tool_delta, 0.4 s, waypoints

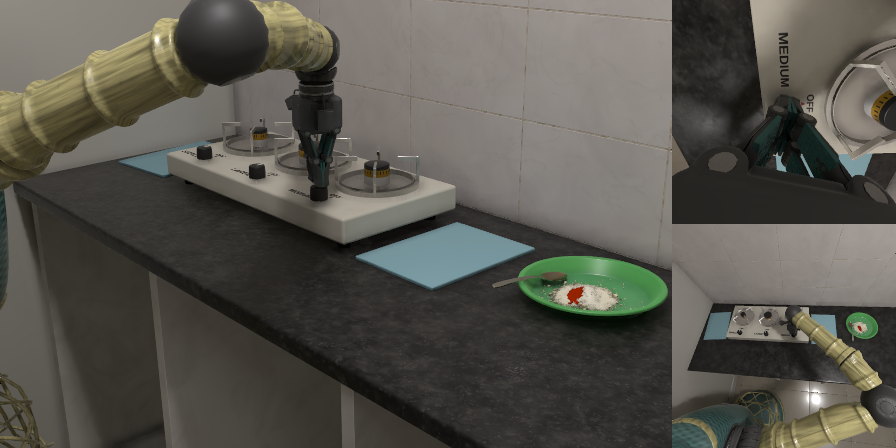R -43 477 1602, -1 100 0, 94 1 35, 0. Base. Camera 597, -1 34 94, 100 2 0

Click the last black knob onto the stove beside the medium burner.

R501500516500500499500
